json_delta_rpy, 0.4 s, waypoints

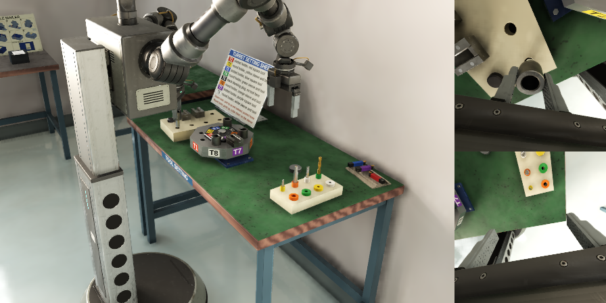R 384 -424 352, 0 0 -100, 0 -100 0, 110. L 333 249 115, 0 0 -100, -73 -69 0, 39. Base. Camera -513 -1501 889, 48 75 -45, 84 -54 0

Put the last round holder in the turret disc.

{"right": {"position": {"x": -0.1, "y": -0.7, "z": 0.1}, "rotation": {"roll": 0.0, "pitch": -0.1, "yaw": 0.0}}, "left": {"position": {"x": 25.0, "y": -91.3, "z": 49.6}, "rotation": {"roll": 0.0, "pitch": 0.1, "yaw": 0.0}, "grip": 0.26}}
